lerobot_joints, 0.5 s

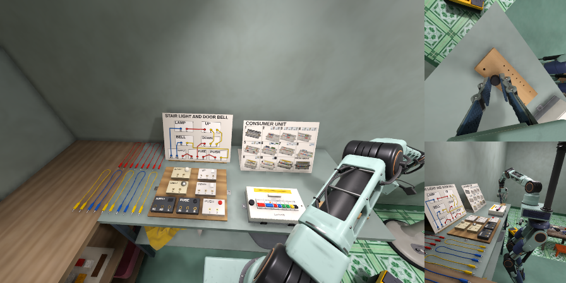R joints 44 69 -31 51 27 80 53, 358 -510 45, -15 17 -97, -84 49 22, 23. Torso joints 350. Base. Camera 5 139 695, 76 4 -65, 5 -100 0
{"j1.pos": 43.7, "j2.pos": 68.9, "j3.pos": -31.4, "j4.pos": 50.8, "j5.pos": 27.0, "j6.pos": 79.6, "j7.pos": 52.5, "grip.pos": 17, "t1.pos": 350.0, "forward.pos": 0.0, "left.pos": 0.0, "turn_left.pos": 0.0}

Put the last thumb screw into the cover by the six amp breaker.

{"j1.pos": 42.0, "j2.pos": 64.3, "j3.pos": -31.2, "j4.pos": 56.5, "j5.pos": 25.8, "j6.pos": 78.1, "j7.pos": 48.1, "grip.pos": 9, "t1.pos": 350.1, "forward.pos": 0.0, "left.pos": 0.1, "turn_left.pos": 0.0}
